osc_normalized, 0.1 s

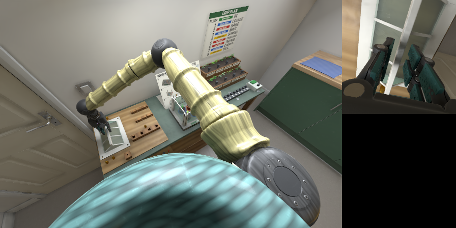R 668 197 958, 0 0 -100, -8 100 0, 28. Base. Head -25 53. Camera 117 -31 1666, 54 -25 -80, -42 -91 0

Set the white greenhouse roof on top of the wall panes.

[-0.005, 0.006, -0.038, -0.001, 0.005, 0.013, 0.50, 0.000, 0.000, 0.000, 0.000, 0.000]
